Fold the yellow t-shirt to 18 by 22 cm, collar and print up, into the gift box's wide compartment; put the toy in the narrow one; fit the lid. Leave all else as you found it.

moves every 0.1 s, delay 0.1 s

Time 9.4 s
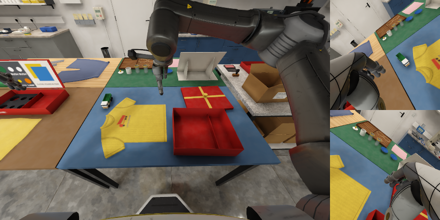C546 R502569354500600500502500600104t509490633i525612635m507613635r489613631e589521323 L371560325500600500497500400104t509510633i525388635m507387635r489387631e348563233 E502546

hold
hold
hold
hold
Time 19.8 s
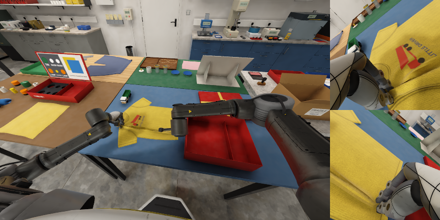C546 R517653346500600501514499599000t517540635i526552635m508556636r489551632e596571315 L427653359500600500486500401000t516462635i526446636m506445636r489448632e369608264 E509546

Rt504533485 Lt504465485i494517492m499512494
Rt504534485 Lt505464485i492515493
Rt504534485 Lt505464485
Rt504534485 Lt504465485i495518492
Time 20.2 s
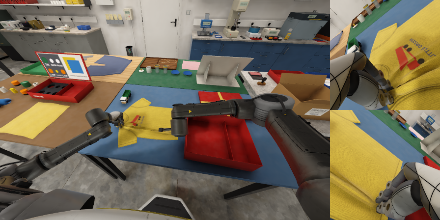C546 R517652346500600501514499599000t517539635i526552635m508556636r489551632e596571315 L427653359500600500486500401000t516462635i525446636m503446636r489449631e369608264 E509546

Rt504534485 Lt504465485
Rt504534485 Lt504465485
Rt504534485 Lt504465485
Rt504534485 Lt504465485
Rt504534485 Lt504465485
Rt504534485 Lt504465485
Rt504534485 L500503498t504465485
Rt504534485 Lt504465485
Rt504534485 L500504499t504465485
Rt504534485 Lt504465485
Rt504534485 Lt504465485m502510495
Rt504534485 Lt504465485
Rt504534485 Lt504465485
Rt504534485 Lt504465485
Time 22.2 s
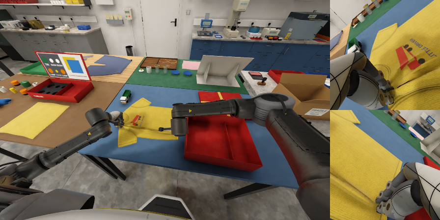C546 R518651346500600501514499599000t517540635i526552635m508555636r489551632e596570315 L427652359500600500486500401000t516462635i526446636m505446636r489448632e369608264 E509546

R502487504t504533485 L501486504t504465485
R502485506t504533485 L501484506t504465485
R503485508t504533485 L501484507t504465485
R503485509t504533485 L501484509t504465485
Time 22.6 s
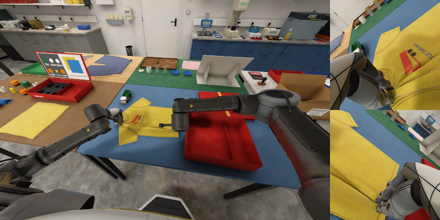C546 R518646349500600500514500599000t517540635i526552635m508555636r489551632e597566315 L427647361500600500486500401000t516462635i526446636m505446636r489448632e368606267 E509546

R503485510t504533485 L502484510t504465485
R503485511t504533485 L502484511t504465485
R503485511t504533485 L502484512t504465485
R503485512t504533485 L502485512t504465485
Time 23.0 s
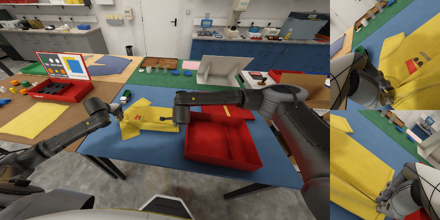C546 R519639354500600500514500599000t517540635i526552635m508555636r489551632e598560316 L428640367500600500486500401000t516462635i526446636m505446636r489448632e369602274 E509546

R503486513t504533485 L502486512t504465485
R503486513t504533485 L503485513t504465485
R503486512t504533485 L503485513t504465485
R503486513t504533485 L503486513t504465485
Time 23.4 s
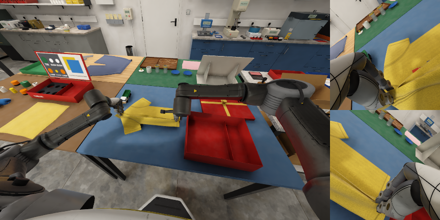C546 R520634359500600499514501599000t517540635i526552635m508555636r489551632e598557316 L429634372500600500486500401000t516462635i526446636m505446636r489448632e370600279 E509546

R503486513t504533485 L503486513t504465485
R503487513t504533485 L503486514t504465485
R503487513t504533485 L502487513t504465485
R503487513t504533485 L502487513t504465485
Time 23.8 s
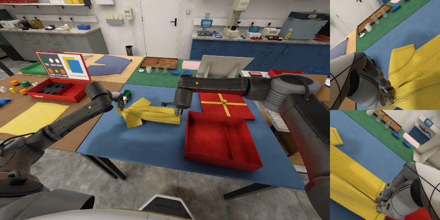C546 R521628366500600499514501599000t517540635i526552635m508555636r489551632e598553316 L430629378500600500486500401000t516462635i526446636m505446636r489448632e372598285 E509546

R503487513t504533485 L503486513500500500500t504465485
R504488513t504533485 L503486513t504465485
R504488514t504533485 L502487514t504465485
R503487514t504533485 L503488514t504465485
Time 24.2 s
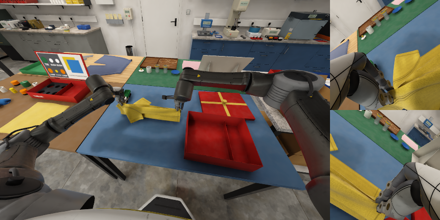C546 R522623372500600499514501599000t517540635i526552635m508555636r489551632e598550316 L430623385500600499486499401000t516462635i526446636m505446636r489448632e374595291 E509546

R503488514t504533485 L503488514t504465485
R503489513t504533485 L503488513t504465485
R503490511t504533485 L503489511t504465485
R502491510t504533485 L503491510t504465485
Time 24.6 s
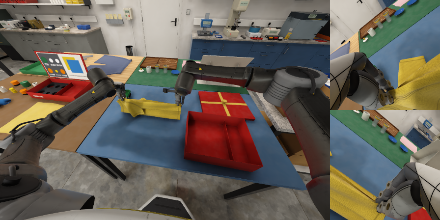C546 R523618379500600499514501599000t517540635i526552635m508555636r489551632e597547317 L431618392500600499486499401000t516462635i526446636m505446636r489448632e378592298 E509546

R502492509t504533485 L502492509t504465485
R502494506t504533485 L501493507t504465485
R502495504t504533485 L501494505t504465485
R502496503t504533485 L501496502t504465485
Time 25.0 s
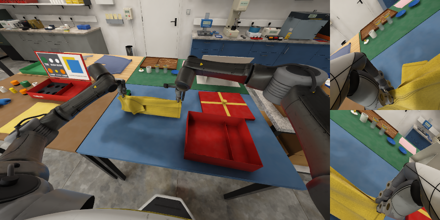C546 R523615383500600499514501599000t517540635i526552635m508555636r489551632e596546317 L432616396500600499486499401000t516462635i526446636m505446636r489448632e379591301 E509546

Rt504533485 L501498500t504465485
Rt504533485 Lt504465485
Rt504533485 Lt504465485
Rt504533485 Lt504465485
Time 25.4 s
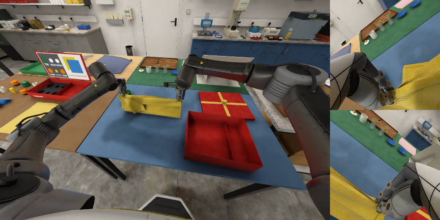C546 R524614384500600500513500599000t517540635i526552635m508555636r489551632e596546317 L432615397500600500486500401000t516462635i526446636m505446636r489448632e380591302 E509546

Rt504533485 Lt504465485
Rt504533485 Lt504465485
Rt504533485 Lt504465485
Rt504533485 Lt504465485
Rt504533485 Lt504465485
Rt504533485 Lt504465485
R500499497501501500500t504533485 L501498497t504465485
R500499495502501500500t504533485 L500498495502500500500t504465485
R500499493503500500500t504533485 L499499494503500500500t504465485
R500499491504500500500t504533485 L500499492504500500500t504465485
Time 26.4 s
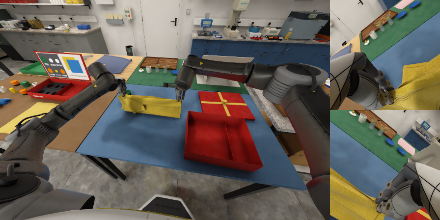C546 R523615383500600501514499599000t517540635i526552635m508555636r489551632e596546317 L432615396500600501486501401000t516462635i526446636m505446636r489448632e379591301 E509546

R500500490505500499500t504533485e503504499 L500499490505500499500t504465485e499503497
R500501488505500499500t504533485 L499500488506500499500t504465485e492506486
R499501486506500499500t504533485 L499501486507500499500t504465485
R499501485507500499500t504533485 L499501485507500499500t504465485
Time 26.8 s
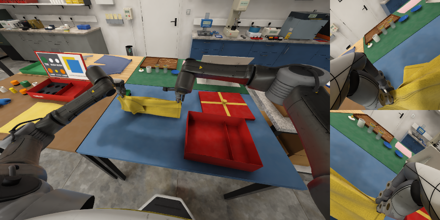C546 R523615379501600509514491599000t517540635i526552635m508555636r489551632e598546316 L431615392501600510486510401000t516462635i526446636m505446636r489448632e375594293 E509546

R499502485507500498500t504533485 L499501485507500499500t504465485
R499503485507500498500t504533485 L499502485507500499500t504465485
R498503484508500499500t504533485 L498502485508501499500t504465485
R498503484508500499500t504533485 L499502485508501499500t504465485
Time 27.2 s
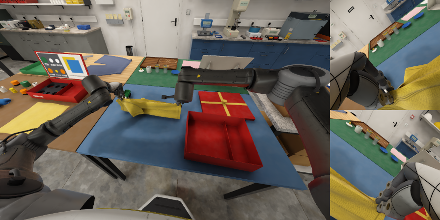C546 R522616374503598520514479597000t517541635i526552635m508555636r489551632e599547316 L431616387503598521486521403000t516462635i526446636m505446636r489448632e372599284 E509546

R499504484507500499500t504533485 L499503484507500499500t504465485
R499505485507500499500t504533485 L499505484507500499500t504465485
R499507485507500499500t504533485 L499507484507500499500t504465485
R498508484507500499500t504533485 L498508485507500499500t504465485
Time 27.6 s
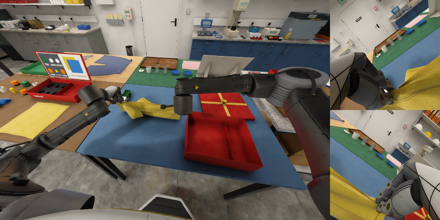C546 R521618369504595530513470594000t517541635i526552635m508556636r489551632e598549316 L430618381504595530486531406000t516462635i526446636m505446636r489448632e370603276 E509546

R498509484508501499500t504533485 L498509485508500499500t504465485m501511494
R498510484508501499500t504533485 L499510484508500499500t504465485
R499511484507500498500t504532485e490511503 L499511484507500499500t504465485
R499512485507500498500t504532485e485504505 L499512485507500499500t504465484m497512494
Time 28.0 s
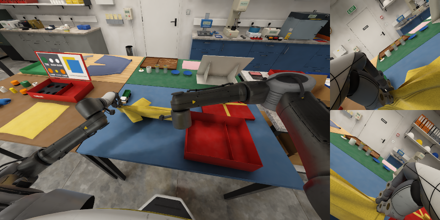C546 R520622362505591542514458590000t517541635i526552635m508556636r489551632e595554318 L429622375506590542487543411000t516461635i526446636m509446636r489448632e372613261 E509546

R499513485506500499500t504532485e480495507 L499513486507500499500t504465484
R499514485506500499500t504532485e472488509 L498515486506500500500t504465485
R499515486506500499500t504532485e465484511 L498516486505500500500t504465485
R499515488505501499500t504532485e462487509 L499516487505500499500t504465485
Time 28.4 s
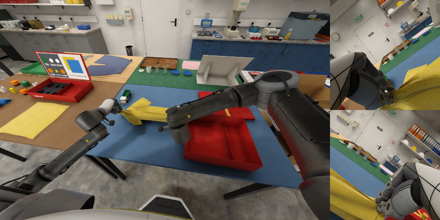C546 R520628357506586550512450586000t517541635i526552635m508556636r489551632e587552320 L428627370507587550487550414000t516461635i526445636m504446636r489448632e375619252 E509546

R499514489504501499500t504532485e465493507 L500515489505500499500t504465485
R500512490503500499500t504532485e472497505 L500513490504500499500t504465485
R501510492503500499500t504532485e478500503 L500511492503499500500t504465485
R500508494502501499500t504532485e483502503 L500508494503500500500t504465485
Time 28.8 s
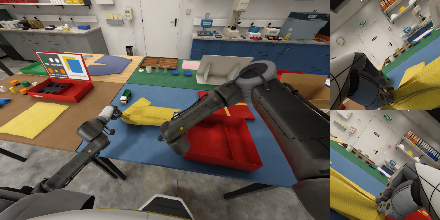C546 R519634353507583556512444582000t517541635i526552635m508556636r489551632e573548323 L428634365508583555488556418000t516461635i526445636m504446636r489448632e380625241 E509546

R500505496t504532485e489501502 L500505496t504465485
R500502497t504532485 Lt504465485i494519491
Rt504532485 L501499499t504465485
Rt504532485 Lt504465485
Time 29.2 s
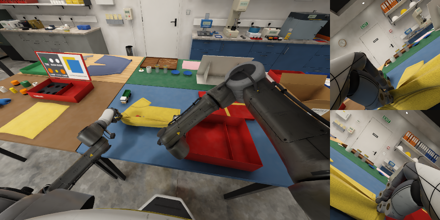C546 R519637351508582557512442581000t517541635i526552635m508556636r489551632e567549324 L428637364508581558488558420000t517461635i526445636m504446636r489448632e383627237 E509546

Rt504532485 Lt504466485
Rt504532485 Lt504466485
R501499499501500500500t504532485 Lt504466485
Rt504532485 Lt504466485
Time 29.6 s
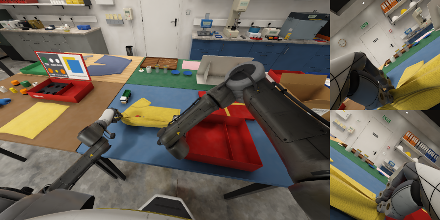C546 R519637351508582557512442581000t517541635i526552635m508556636r489551632e567549324 L428637364508581557488558419000t517461635i527445636m504446637r489448632e383627237 E509546

R501501499t504532485 L501500499t504466485
R501503498t504532485e494499501 L501502498t504466485
R500506497499501500500t504532485e488499500 L500505497500499500500t504466485
R500508496t504532485e488501500 L500508497499499500500t504466485
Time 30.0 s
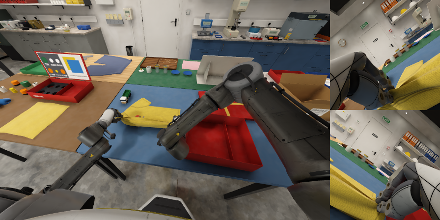C546 R519638351508581557512442581000t517541635i526552635m508556636r489551632e566549324 L428638364508581557488558419000t517461635i527445636m504446637r489448632e383628237 E509546

R500509495500502500500t504532485e489506500 L500509496t504466485
R500510494499502500500t504532485e488505500 L500509494t504466485
R500509494498502500500t504532485e489505499 L500509493499500500500t504466485
R500506493498502501500t504532485e490500500 L500506493497500500500t504466485
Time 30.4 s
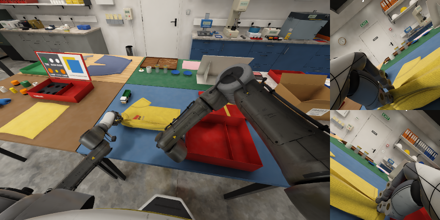C546 R519643349510582556514443581000t517541635i526552635m508556636r489551632e561551324 L427642362508582556489557419000t517461635i527445636m504446637r489448632e386629234 E509546

R500505491497502501500t504532485 L500505491497500500500t504466485
R499504490497502500500t504532485 L499504489497500501500t504466485
R499504489496502500500t504532485 L499504488496500501500t504466485
R499503489496502501500t504532485 L499503488496500501500t504466485
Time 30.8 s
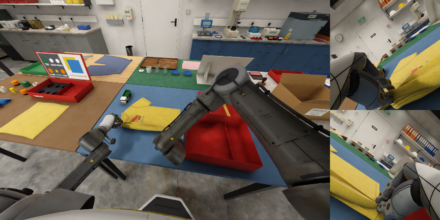C546 R518645345511585551517448583000t517541635i526552635m508556636r489551632e558552324 L427645358507585552489552415000t517461635i527445636m504446637r489448632e384627231 E509546

R499504489496501501500t504532485 L499503489496500501500t504466485e489491499
R499504489496500501500t504532485 L499504489496500501500t504466485
R500504489496500501500t504532485 L499504490496500500500t504466485
R500504490497500501500t504532485 L500503490496500500500t504466485
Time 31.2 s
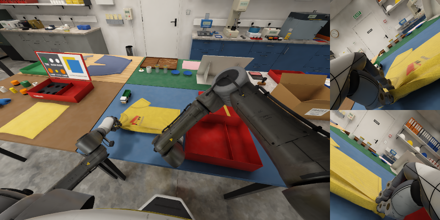C546 R518647341510588547519452586000t517541635i526552635m508556636r489551632e558553324 L426647353506588547488547413000t517461635i527445636m504446637r489448632e381625230 E509546

R500504491497500501500t504532485 L500502492497500501500t504465485
R500503493t504532485 L499502494498500501500t504465485
R501501496t504532485 L500501496t504466485
R501500498499500500500t504532485 Lt504466485
